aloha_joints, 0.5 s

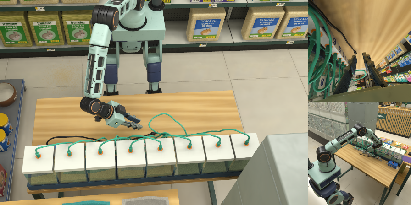R joints 23 60 7 74 33 72 43, 576 -9 882, -10 67 -73, -98 -18 -3, 24. Torso joints 373. Camera 1407 -89 2280, -56 10 -82, 9 99 6
[0.403, 1.042, 0.120, 1.285, 0.580, 1.258, 0.744, 0.18, 0.373]

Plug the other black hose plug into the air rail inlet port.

[0.393, 1.078, 0.130, 1.258, 0.607, 1.270, 0.788, 0.18, 0.373]
